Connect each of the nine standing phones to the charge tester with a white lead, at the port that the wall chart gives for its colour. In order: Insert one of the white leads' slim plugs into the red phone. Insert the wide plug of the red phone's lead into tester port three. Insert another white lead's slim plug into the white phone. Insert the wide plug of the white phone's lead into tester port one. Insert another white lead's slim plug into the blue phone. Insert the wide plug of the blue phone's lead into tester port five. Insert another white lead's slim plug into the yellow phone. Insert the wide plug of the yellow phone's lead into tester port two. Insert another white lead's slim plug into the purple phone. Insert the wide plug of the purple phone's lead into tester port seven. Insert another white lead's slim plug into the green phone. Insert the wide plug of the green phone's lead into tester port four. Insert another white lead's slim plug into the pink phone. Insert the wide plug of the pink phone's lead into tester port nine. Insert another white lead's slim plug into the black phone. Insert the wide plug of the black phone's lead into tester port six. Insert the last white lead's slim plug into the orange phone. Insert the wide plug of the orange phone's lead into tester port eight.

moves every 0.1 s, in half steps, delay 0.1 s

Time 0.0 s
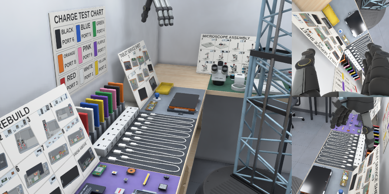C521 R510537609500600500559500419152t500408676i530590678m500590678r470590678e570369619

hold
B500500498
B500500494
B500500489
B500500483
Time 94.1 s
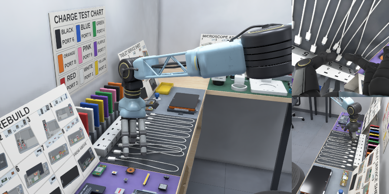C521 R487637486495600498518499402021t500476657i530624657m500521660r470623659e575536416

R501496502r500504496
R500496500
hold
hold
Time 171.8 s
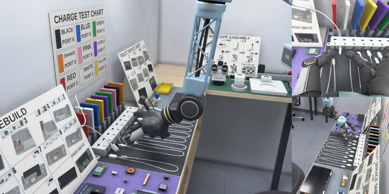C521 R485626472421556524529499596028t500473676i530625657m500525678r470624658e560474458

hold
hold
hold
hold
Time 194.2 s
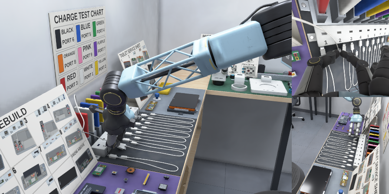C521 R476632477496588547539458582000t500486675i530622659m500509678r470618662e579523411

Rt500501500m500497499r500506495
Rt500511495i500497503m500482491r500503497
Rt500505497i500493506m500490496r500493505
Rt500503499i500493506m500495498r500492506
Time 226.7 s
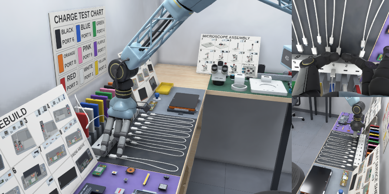C521 R479635486497600502475501403005t500485658i530624657m500513660r470624658e558487451

Rt500491500m500509500
Rt500491500m500508500
hold
Rm500503500
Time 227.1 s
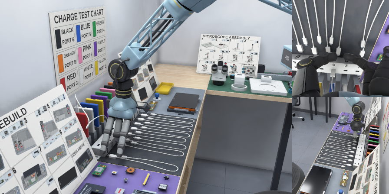C521 R479635486497600502475501403019t500478658i530624657m500520660r470625657e558487451

hold
hold
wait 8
R503516501499490503500
R504534502499482503500
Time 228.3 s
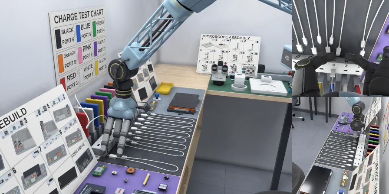C521 R479635486497600502475501403025t500475658i530624657m500523660r470625657e558487451

R502536503499488503500
R500526500
R500516500
R499510498
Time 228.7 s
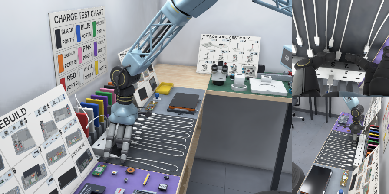C521 R480642486495600501483500401025t500475658i530624657m500523660r470625657e556489453

R498506492
R498502485
R496500481496500500500
R496500481494500501500
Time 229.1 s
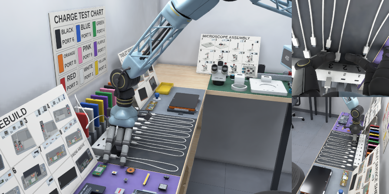C521 R479643484495600501483500401025t500475658i530624657m500523660r470625657e556491452

R495502482492500502500
R495502480490500503500
R495502480489500501500
R496500481491500500500
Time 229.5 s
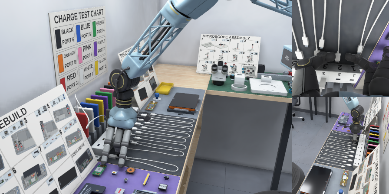C521 R478644480494600496483494402025t500475658i530624657m500523660r470625657e556490454

R497500479
R496500477t500501500
R494500478e501500497
R495498482e502498499
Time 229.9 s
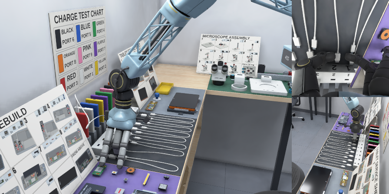C521 R478644475493599492483491402026t500474658i530624657m500523660r470625657e556490454

R497496490e502498496
R500498496
hold
hold
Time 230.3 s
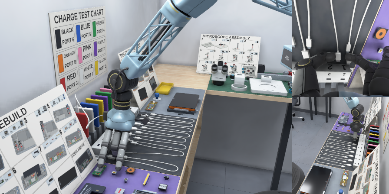C521 R477643473493599492483491402025t500475658i530624657m500523660r470625657e556489454

hold
hold
R502494503
R503488505
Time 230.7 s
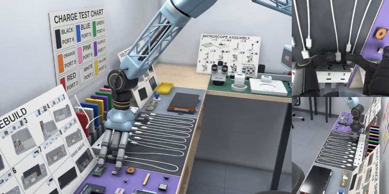C521 R477643473493599492483491402025t500475658i530624657m500523660r470625657e556489454

R501480506
R502474508
R513468515
R521466520
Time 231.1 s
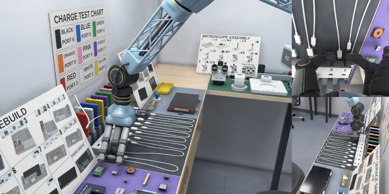C521 R478639474493599492483491402025t500475658i530624657m500523660r470625657e557486454

R516476516
hold
hold
hold
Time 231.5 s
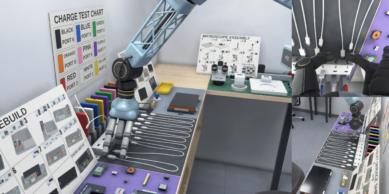C521 R480635477493599492483490402025t500475658i530624657m500523660r470625657e558481456

hold
R522486531502502499500t500501500m500499500
R545478560506506499500i500499501m500498499r500499501
R551498565509510500500t500504498i500495504m500494497r500496503
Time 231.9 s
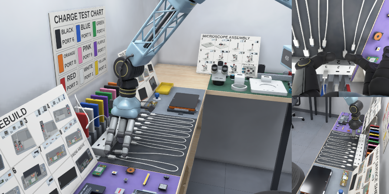C521 R483633481494600493482492402024t500475658i530624657m500523660r470625657e559479456

R542528550512512498500t500500499i500501500m500499500r500500499
R524532530t500503499i500498502m500496499r500499501
Rt500499501i500503498m500502502r500503497e497506499
Rt500501500i500500501m500498500r500501500
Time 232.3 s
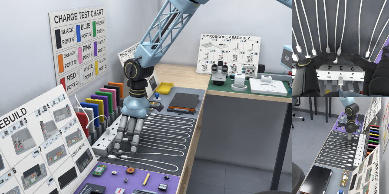C521 R491637490494600499476498403019t500477657i530623658m500519659r470624658e559479455

Rt500499501i500502498m500502501r500501499
hold
hold
Ri500503497
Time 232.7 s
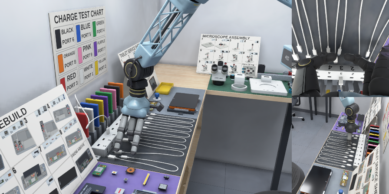C521 R491637490494600500476498403020t500477658i530622659m500520659r470624657e559479456

Ri500504496
R500502500
R499514498500502500500
R497526495i500503497
R498528497
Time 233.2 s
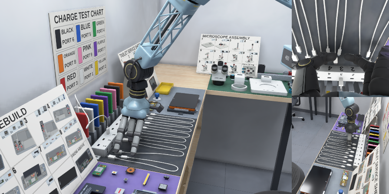C521 R490638490494600500475498403021t500477658i530622660m500521660r470625657e559480456

R500524500
R501516502
R500512500i500503497
R498506497
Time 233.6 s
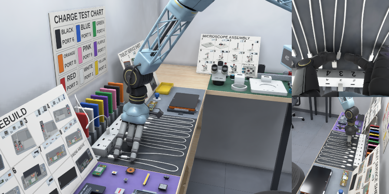C521 R490643490495600500475498403021t500477658i530621660m500521660r470625657e557484455

R499502494
R497502490
R498504488i500505495
R497504486t500501500
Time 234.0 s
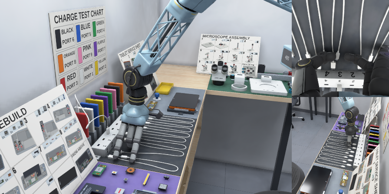C521 R490644489494600500475498403022t500475658i530620661m500521660r470625657e557484455

R496506484t500503500i500504497
Ri500503497
Rt500506499i500505496
R497508490t500508498
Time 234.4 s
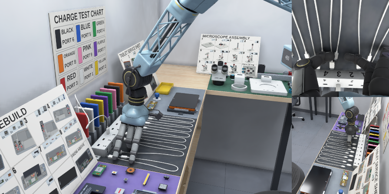C521 R490643488494600500475499403025t500472659i530622659m500521660r470625657e558485453

Ri500502498
Rt500504499m500499501
Rt500503499m500496501
R497506490t500502499m500495500
R497504490m500495500
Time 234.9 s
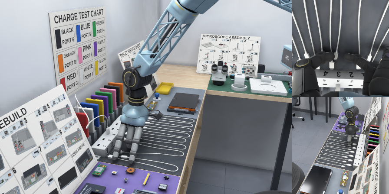C521 R490644488495600501475499403025t500471659i530625657m500519660r470625657e558485453

Rt500503499m500495500
Rt500503499m500495500
Rm500495500
Rm500495500
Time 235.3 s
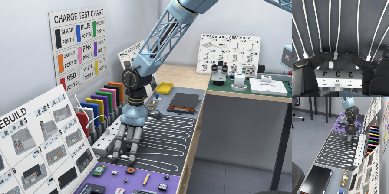C521 R490644487495600500475499403020t500469659i530625657m500513660r470625657e558485453

Rm500495500
Rm500495500
Rm500495500
R499498494m500495500
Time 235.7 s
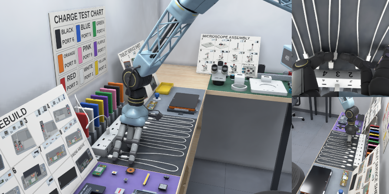C521 R489644487494600500475499403015t500469658i530625657m500507660r470625657e558485453

R499494494t500507499i500499501m500497498r500499501
R501488497t500509498i500494505m500495497r500494505
R501484502t500508498i500493506m500495497r500493506e504484507
R499480503t500504500i500501499m500500501r500501499
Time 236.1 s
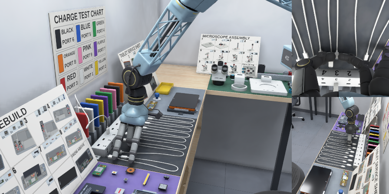C521 R489642486494600500475498403003t500476657i530622659m500502658r470622659e558484453

R498480501t500505501m500501502
R499476498t500506501m500506502
R502478499t500507500
R501488502t500507500
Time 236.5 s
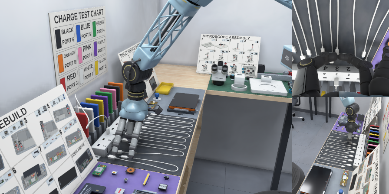C521 R489637486494600500475498403000t500482658i530624657m500504660r470624658e560481453

Rt500506500
R500500500t500506500
Rt500503500
Rt500502498i500498502m500496498r500498502
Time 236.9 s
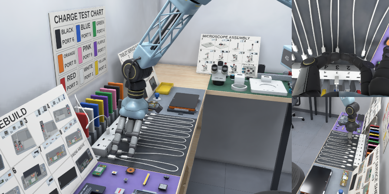C521 R489636486494600500475498403000t500488659i530624657m500508660r470624657e560479453

Rt500501498i500495505r500494505
Ri500493506r500493506
Ri500492506r500492506
Ri500496503r500494505
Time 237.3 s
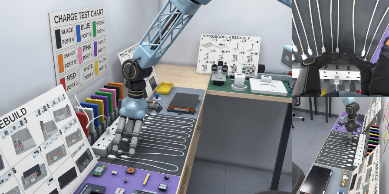C521 R489636486494600500475498403000t500487658i530619662m500507660r470619662e560479453

R500502504t500499499i500501499m500501499r500499501
R502504508t500493500i500506495m500509500r500505496
R503502510t500490500i500508494m500514500r500509492
R503500510r500508493
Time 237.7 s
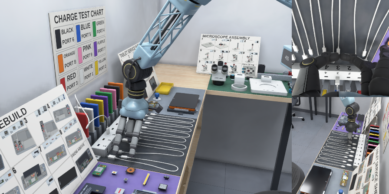C521 R490637487494600500475498403003t500484658i530619661m500511660r470618663e560480453

R502500508i500504497
hold
R501500502
hold
hold
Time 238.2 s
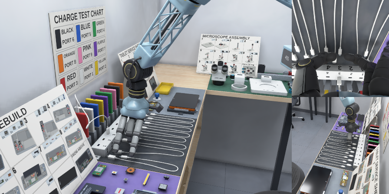C521 R490637489494600500475498403020t500477658i530625657m500521660r470624657e560479454

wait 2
R498512497
R496526493498502501500
R497530495
R499524498
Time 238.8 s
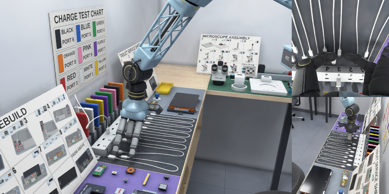C521 R490639488494600499475498403021t500477658i530625657m500521660r470624657e559481454

R500516500
R500510500
R499506498
R500504496
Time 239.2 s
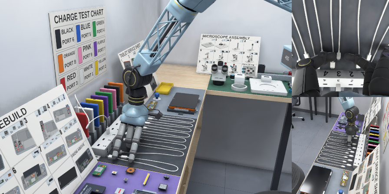C521 R489643488494600499474497403021t500477658i530625657m500521660r470624657e557484455

hold
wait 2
Rt500501500m500497500
Rm500495500
hold
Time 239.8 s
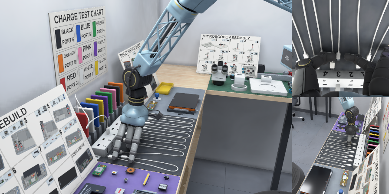C521 R489644487494600499474498403021t500476658i530625657m500520660r470624657e558485454

Rt500502500m500499500
Rt500505499i500498502m500497498r500497503
Rt500507498i500494505m500495497r500493506
Ri500491508m500494497
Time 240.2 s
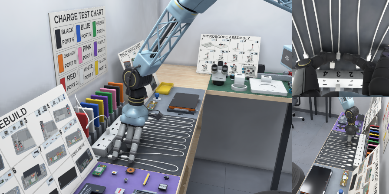C521 R489644487494600499474498403017t500476658i530624657m500516660r470624657e558485454

Rt500506498i500492507r500492506
Rt500504499i500492506r500492506
Rt500504500i500492506m500498500r500492506
Rt500504499i500493505m500497499r500492505
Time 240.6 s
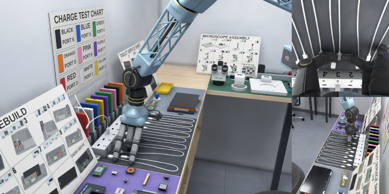C521 R489644487494600499474497403006t500482656i530616664m500511657r470615664e557485454

Rt500504499i500494504r500492505
Rm500497500r500492505
Rt500503499i500496503m500499500r500492505
Rt500502500i500499501m500499501
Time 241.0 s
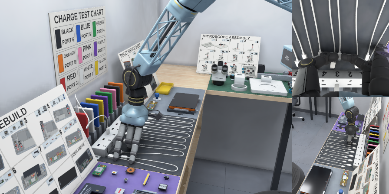C521 R489643486494600498474496403005t500483657i530612667m500511658r470608669e557484455

Ri500502499m500499500r500497501
Rt500502500i500503498m500498500r500501499
R501504502t500504499i500501499m500495498r500499500
Rt500504498i500498501m500493497r500494503
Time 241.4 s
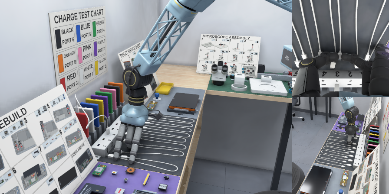C521 R489643486494600497474496403005t500484657i530613666m500512659r470607670e557484455

Rt500504498i500496503r500492505
Ri500493505
R501498502t500505498i500492505r500492505
R501494502i500495503r500492505
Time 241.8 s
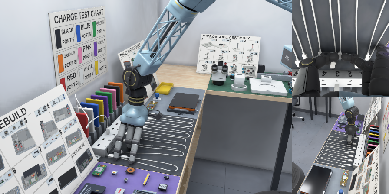C521 R489643486493600498475496403005t500484657i530613667m500512660r470607670e557484455

R499490503i500496503r500492504
R499486503i500493504m500492496e505490497
R501482502
R501478502i500498501r500496502
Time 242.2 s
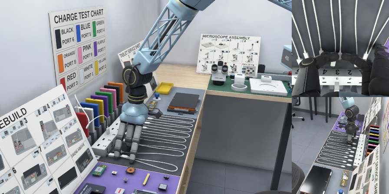C521 R489641486494600498475497403005t500484658i530607671m500512660r470599675e558482455

R500478500i500497501
R500480500
R501488502
Ri500496502
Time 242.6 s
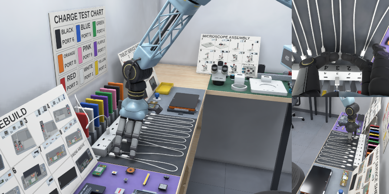C521 R489637487494600499474497403005t500484658i530601674m500512660r470595676e560479454

R500500500i500495502
hold
hold
R500498500500498500500
R500496500498484501500
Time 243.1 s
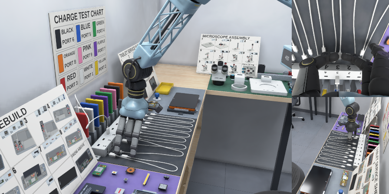C521 R489636487494600499474497403005t500484658i530595676m500512660r470595676e560479454

R501496502499470503500
R500494504498464505500
R498494501497462506500
R498494504497462506500
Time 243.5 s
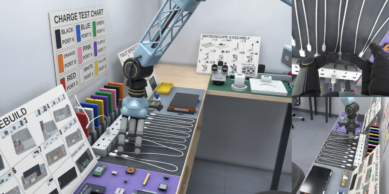C521 R489636487492600497493496400005t500484658i530595676m500512660r470595676e559476458

R498494504495464507500
R498494504492464507500e491474569
R497494506492464507500
R493492508492464509500
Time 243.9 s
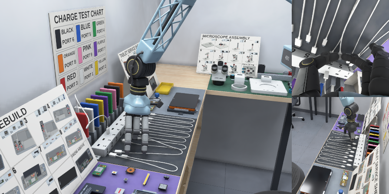C521 R489634487489599491521494402005t500484658i530595676m500512660r470595676e558471470

R492494507490464510500
R492494509487466510500e491488597
R489494513484468509500
R484494516481470511500
